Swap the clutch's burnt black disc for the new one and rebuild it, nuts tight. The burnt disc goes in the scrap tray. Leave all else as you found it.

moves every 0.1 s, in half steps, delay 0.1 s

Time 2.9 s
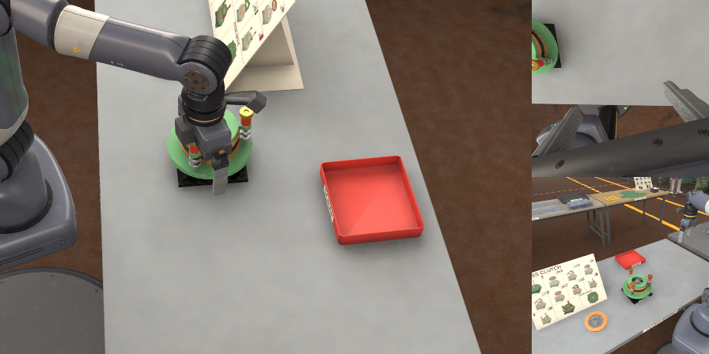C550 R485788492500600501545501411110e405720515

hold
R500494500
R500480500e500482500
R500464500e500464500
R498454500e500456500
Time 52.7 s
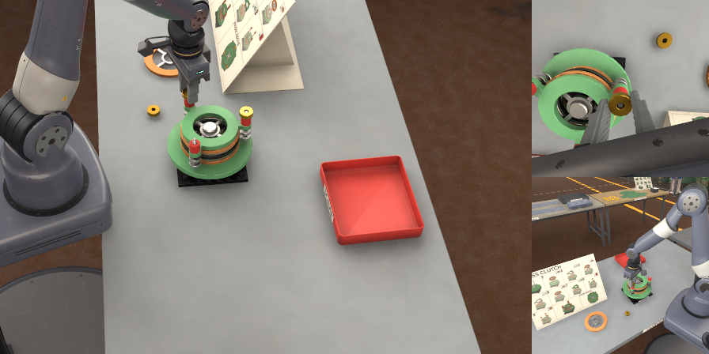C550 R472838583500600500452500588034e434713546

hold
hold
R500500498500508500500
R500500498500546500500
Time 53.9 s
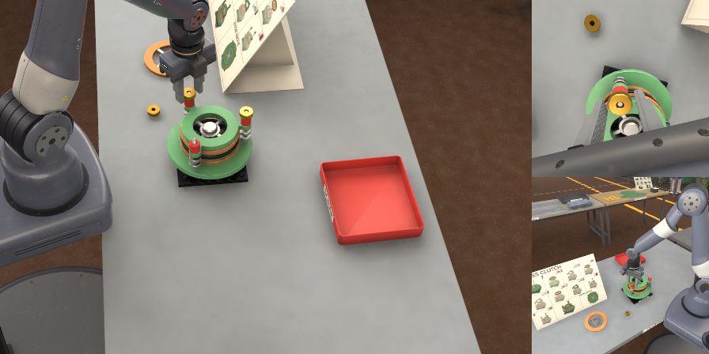C550 R472838582500600500588500548038e434713546

R500500498502608500500
R500498498500608500500
R500498498500610500500
R500500500502606500500
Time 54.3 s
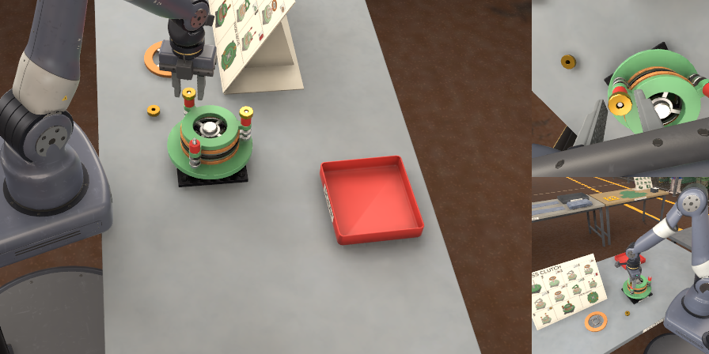C550 R472838583500600500595500468038e434713546

R500500498502608500500
R500500498502608500500
R498498498502608500500
R498498498500608500500
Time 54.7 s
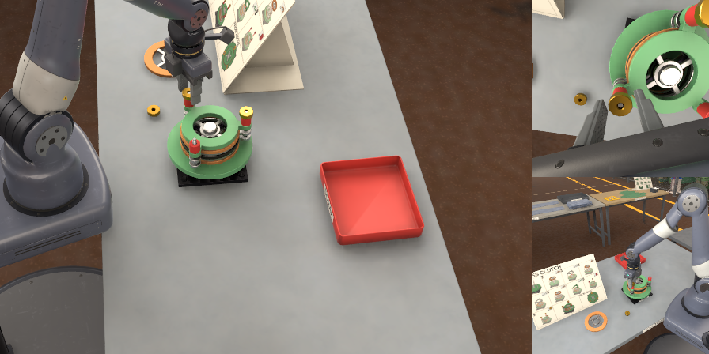C550 R472838583500600500541500409038e434713546

R500500498500608502500
R500500500502606500500
R500498498502608500500
R498498498502608500500
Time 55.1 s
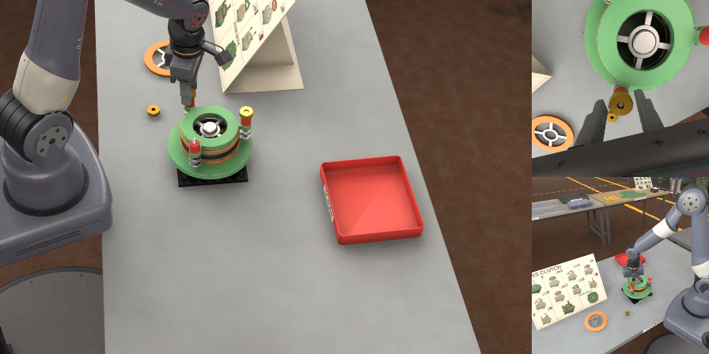C550 R472838583500600500461500408038e434713546

R500500498500608500500
R500500500500610500500
R500498500502608500500
R500498498502606500500
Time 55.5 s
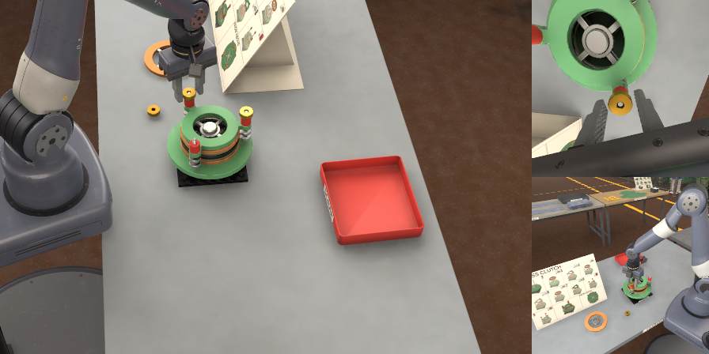C550 R472838583500600500403500475038e434713546

R500500498500606500500
R500500498500610500500
R500498498502600500500
R500498498502562500500
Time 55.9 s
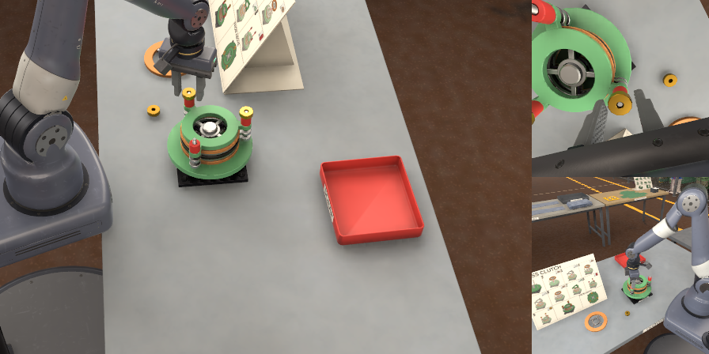C550 R472838583500600500410500544038e434713546

R498500498500522500500
hold
R500500498500500500462
hold
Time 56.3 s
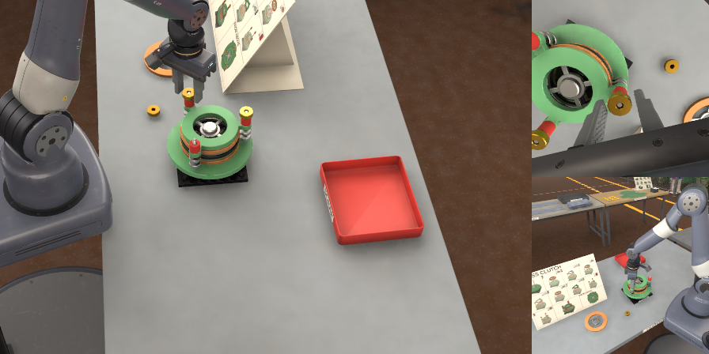C550 R472838582500600500415500553035e434713546

hold
hold
R500498500500492500500
R500498500500454500500
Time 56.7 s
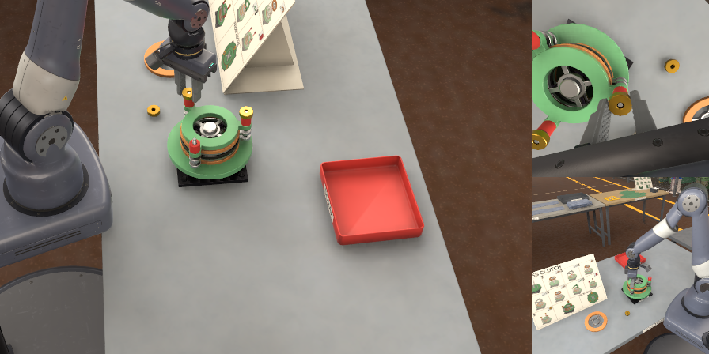C550 R472838582500600500414500551028e434713546

R500498500500412500500
R500498500500394500500
R498498500500394498500
R498498500500390498500
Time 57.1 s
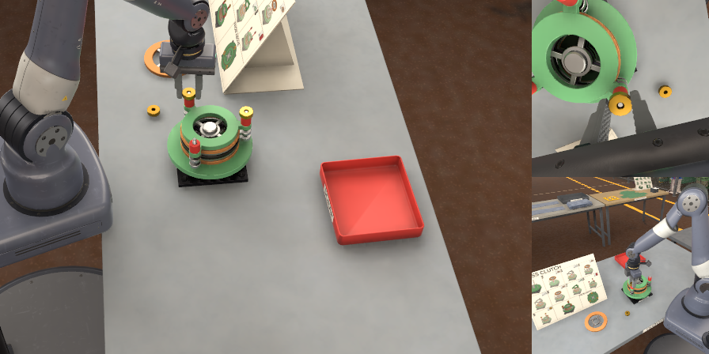C550 R472838582500600500402500481028e434713546

R498498500498390500500
R498498500498392500500
R498498500500392500500
R498498500500392500500
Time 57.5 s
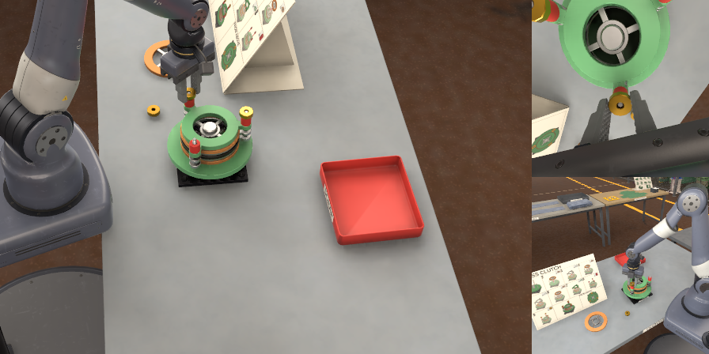C550 R472838582500600500448500414028e434713546

R498498500500392500500
R498498500498394500500
R498498500498392500500
R498498500498394500500
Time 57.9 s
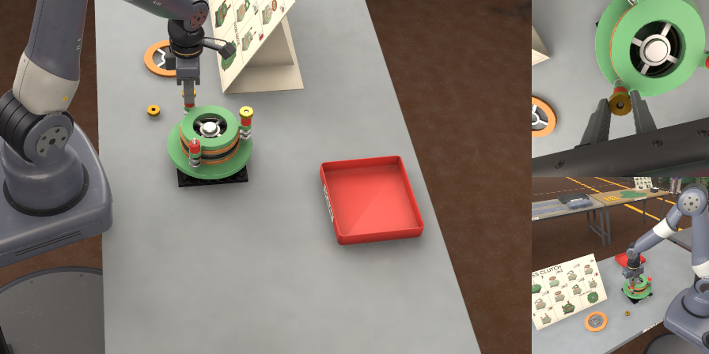C550 R472838582500600500527500404028e434713546

R498498500498392500500
R498498500498390500500
R498498498498392500500
R498498500498392500500
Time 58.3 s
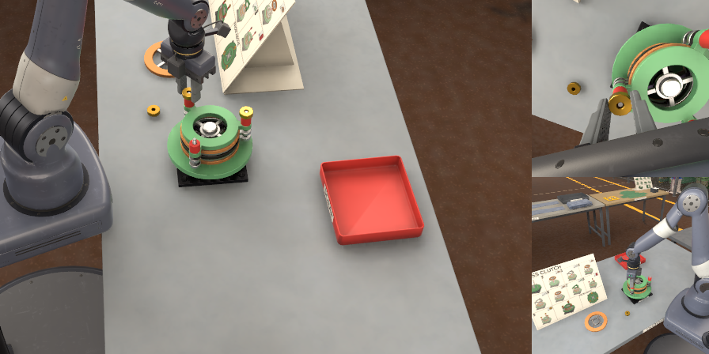C550 R472838582500600500589500455028e434713546

R498498500498394500500
R498498500500394500500
R498498500500392500500
R498498500500392500500
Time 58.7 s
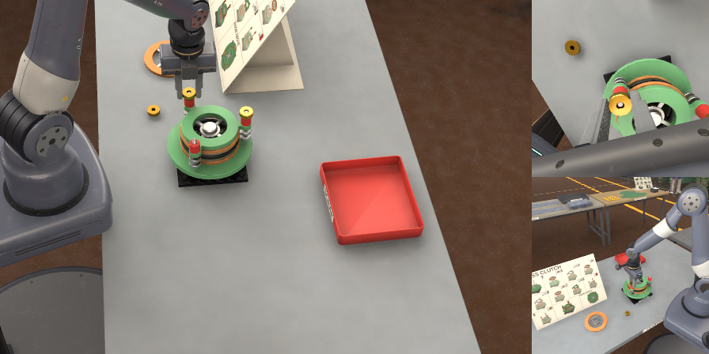C550 R472838582500600500594500534028e434713546

R498498500500392500500
R498498500500392500500
R498498500500392500500
R500498500500392498500
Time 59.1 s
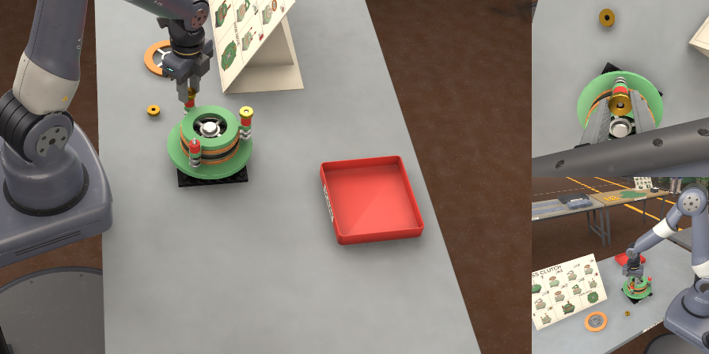C550 R472838582500600500538500592028e434713546

R500498500500392498500
R500498500498392500500
R498498500498400500500
R498498500500438500500
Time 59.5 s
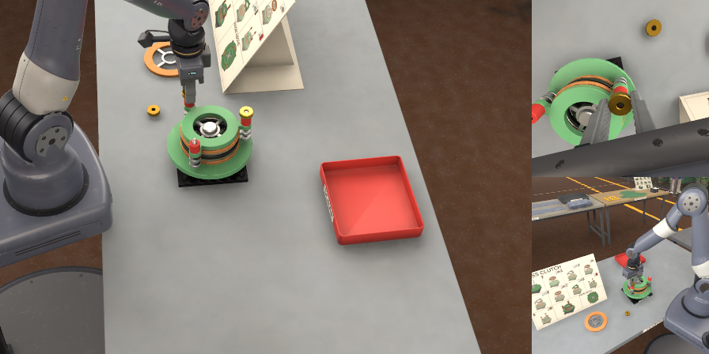C550 R472838582500600500461500592028e434713546

R498498500500478500500
hold
hold
R500500498500500500500
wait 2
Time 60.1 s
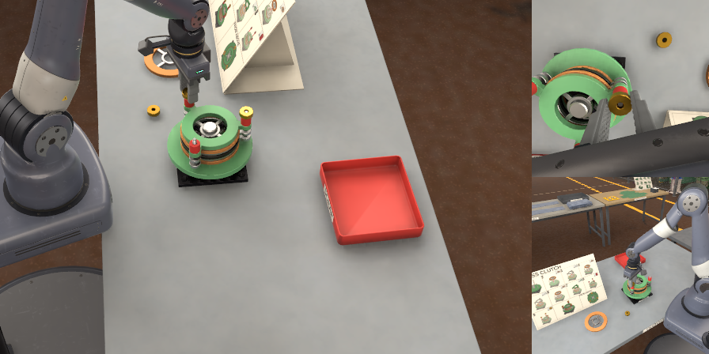C550 R472838582500600500452500588028e434713546

hold
R500500500500500500510
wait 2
R498498498
R498498498500518500500
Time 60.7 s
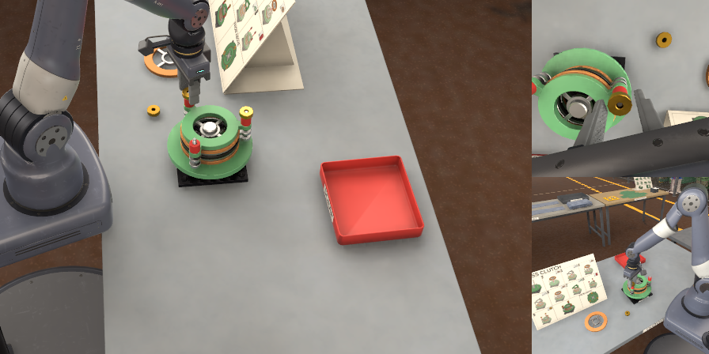C550 R472838583500600500452500588038e434713546

R500498498500560500500
R500498498500594500500
R500498498502606500500
R500498498502606498500
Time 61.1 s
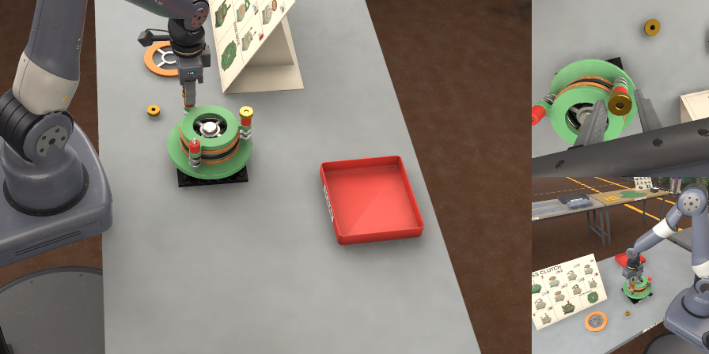C550 R472838583500600500500500600038e434713546

R500500498500608500500
R500500498500608500500
R500500498500610500500
R500498498502606500500
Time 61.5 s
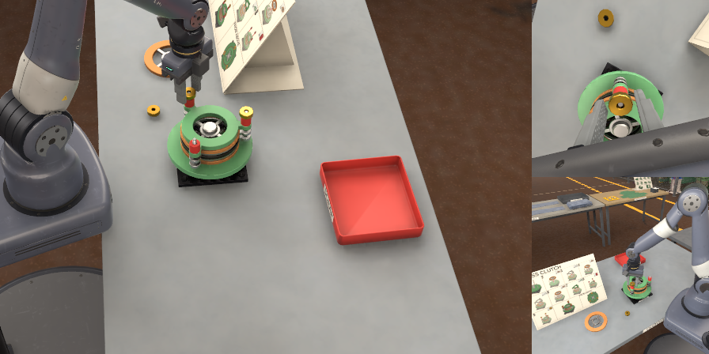C550 R472838582500600500573500568038e434713546

R500498500502608500500
R500500498500606500500
R498500498500608500500
R500500498502610500500
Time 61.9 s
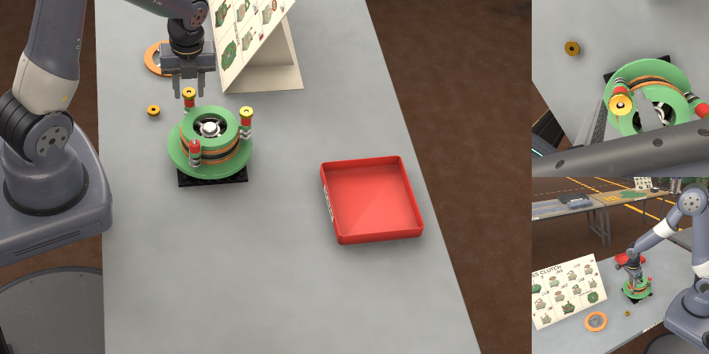C550 R472838582500600500600500492038e434713546

R500498498502608500500
R500498498502610500500
R500498500502608500500
R500500500502608502500
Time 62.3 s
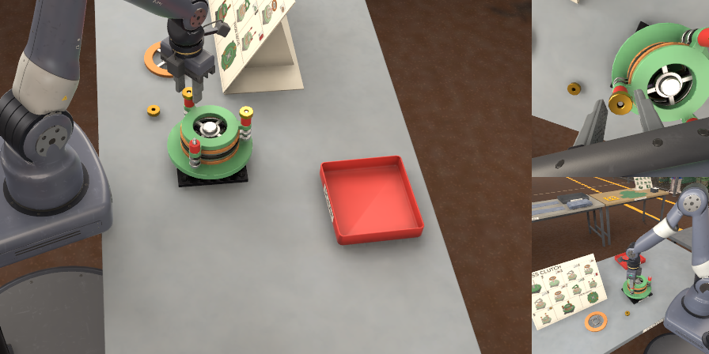C550 R472837583501600500562500421038e433713546

R500500498500608502500
R500500498500608500500
R500500498502610500500
R498498498502608500500
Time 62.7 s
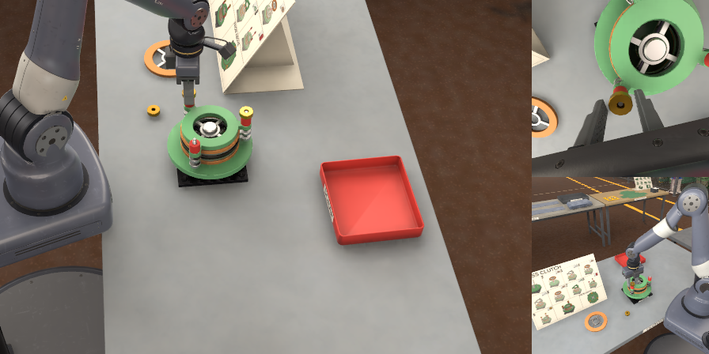C550 R472838583500600500484500401038e434713546

R500498498500606500500
R500500498500606500500
R500500500502610500500
R500498498502608500500
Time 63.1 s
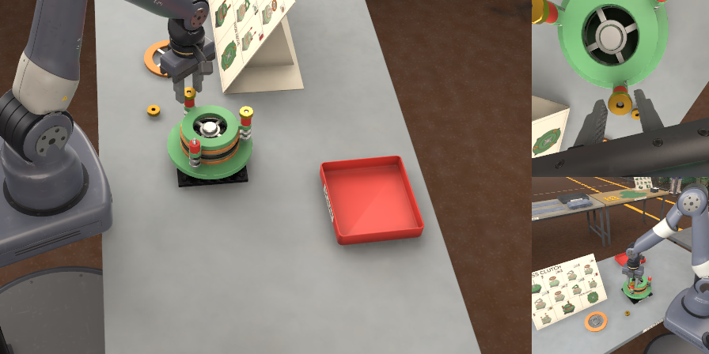C550 R472838583500600500417500444038e434713546

R500498498500608500500
R500500498500608500500
R500500500500610500500
R500498498500592500500
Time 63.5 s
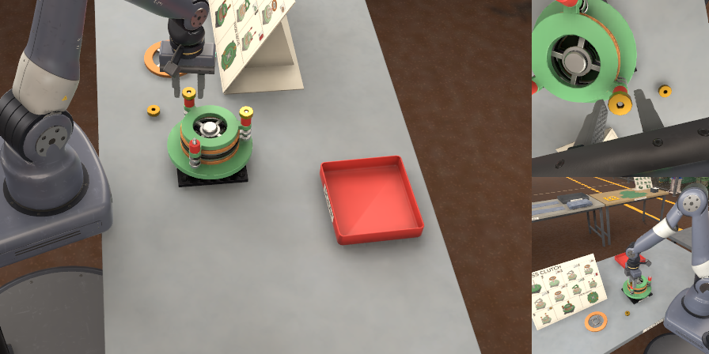C550 R472838583500600500402500522038e434713546

R500498498500550500500
hold
hold
R498500498500500498462
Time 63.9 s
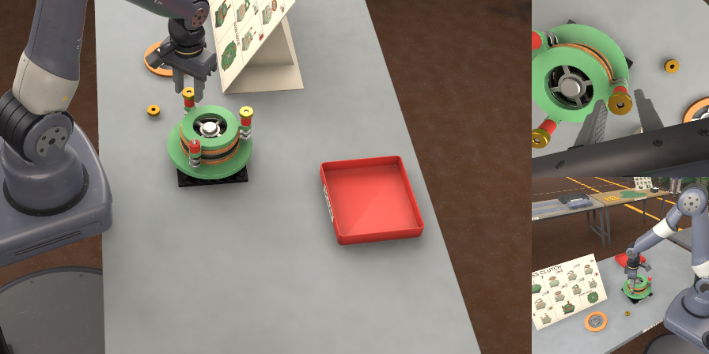C550 R472837583500600500415500552038e434713546

hold
R500498500502498500500
hold
R500498500500482500500
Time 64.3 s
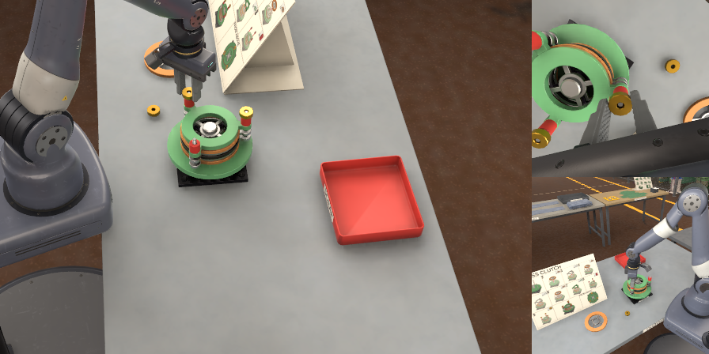C550 R472838582500600500415500552029e434713546

R500498500500442500500
R500498500500406500500
R500498500500392500500
R498498500500390500500
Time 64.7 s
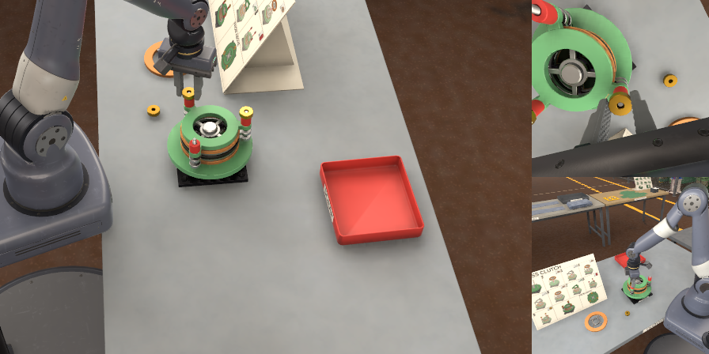C550 R472838582500600500400500505028e434713546

R498498500498392500500
R498498500498390500500
R498498500500392500500
R498498500500392500500
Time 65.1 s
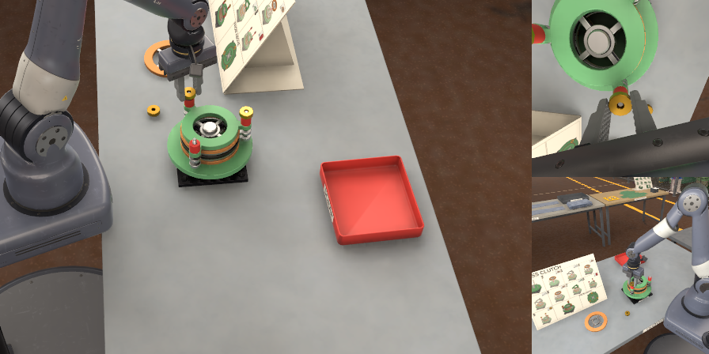C550 R472838582500600500429500429028e434713546

R498498500498392500500
R498498500498390500500
R498498500498392500500
R498498500498390502500
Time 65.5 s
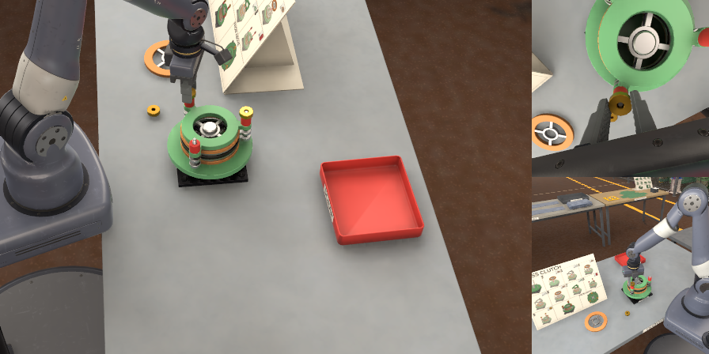C550 R472837582501600500503500400028e433713546

R498498498498392500500
R498498498498392500500
R498498498498392500500
R498498498498392500500
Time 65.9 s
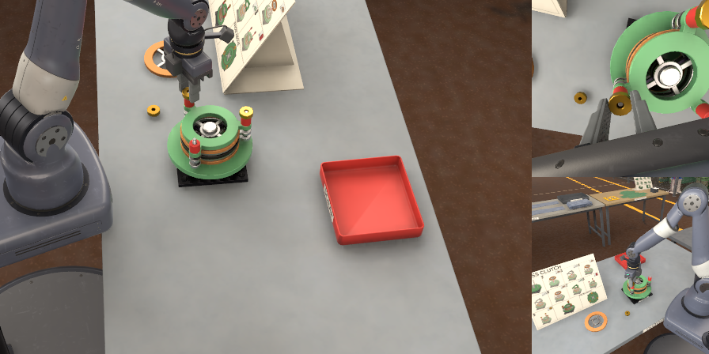C550 R472837583500600501575500434028e434713546

R498498498498392500500
R498498498498392498500
R498498498498392498500
R498498498498394500500
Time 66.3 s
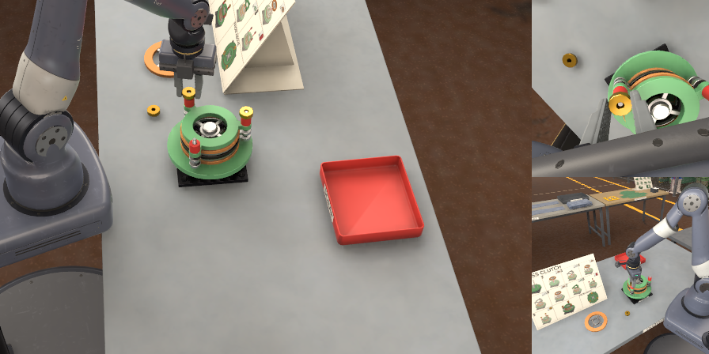C550 R472837583500600500599500510028e434713546

R500498498500392500500
R500498498500392500500
R500498498500392500500
R500498498500392500500
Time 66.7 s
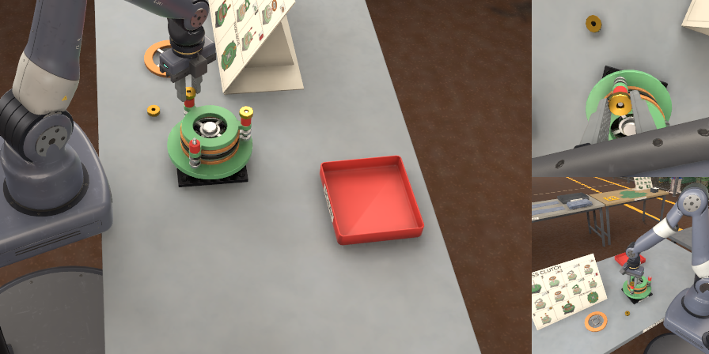C550 R472837583500600500559500581028e434713546

R500498498498394498500
R500498500500394498500
R500498500500392500500
R500498500498408500500
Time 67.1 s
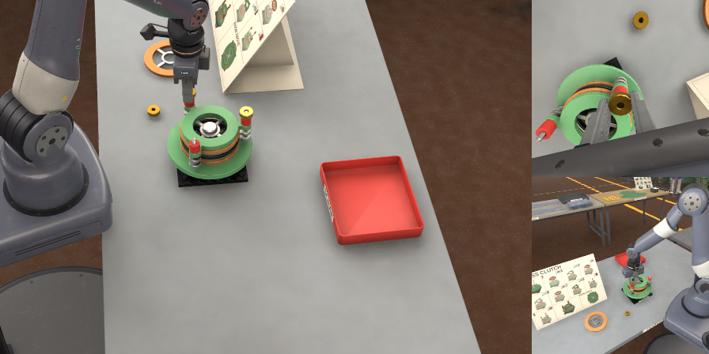C550 R472837582500600500482500598028e434713546

R500498500500452500500
R500498500500484500500
hold
hold
